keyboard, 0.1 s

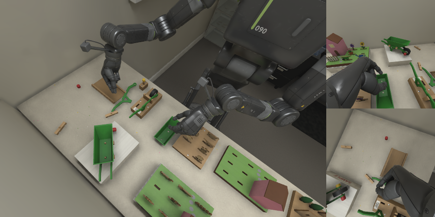R -145 561 382, 28 66 -70, -58 70 42, 0, tips 15 37 124, 18 47 124, 7 44 68, -10 42 60, -21 40 54. L 113 540 235, -49 83 26, 47 0 88, 13, tips 15 -27 124, 16 -67 126, 6 -43 75, -10 -40 66, -21 -39 60. Base. Camera 1457, 12 87 48, 99 -13 0

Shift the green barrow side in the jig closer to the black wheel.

R> d3 f3 w5 i3 q2 j2
